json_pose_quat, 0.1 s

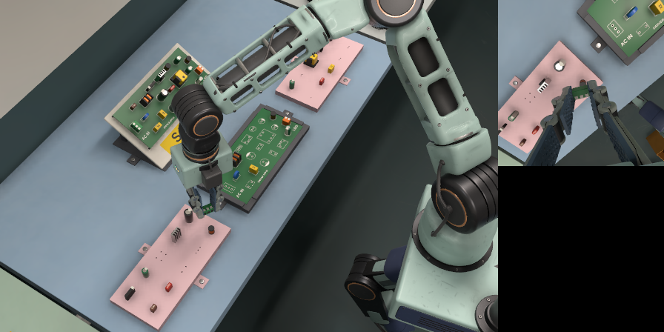R 492 99 103, 0 0 -100, -66 -75 0, 22. Base. Camera 172 693 1158, 21 -55 -81, -93 -36 0
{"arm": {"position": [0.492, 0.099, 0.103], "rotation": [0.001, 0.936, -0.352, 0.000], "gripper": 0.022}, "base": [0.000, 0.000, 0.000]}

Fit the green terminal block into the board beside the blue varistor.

{"arm": {"position": [0.491, 0.056, 0.104], "rotation": [0.001, 0.842, -0.539, -0.001], "gripper": 0.014}}
